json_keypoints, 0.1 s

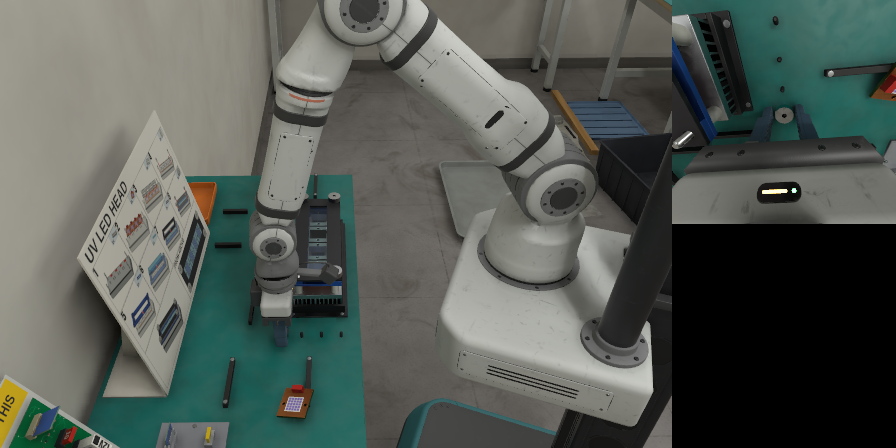R 435 189 814, 0 0 -100, -37 93 0, 32. Base. Camera 86 811 1600, 29 -74 -61, -93 -36 -1
{"arm": {"points": [434.7, 188.9, 934.0, 444.2, 164.4, 814.1, 425.2, 212.7, 813.9]}, "base": [0.0, 0.0, 0.000]}

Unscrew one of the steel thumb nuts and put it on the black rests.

{"arm": {"points": [435.0, 189.4, 939.9, 445.5, 161.8, 820.0, 424.3, 215.7, 819.8]}}
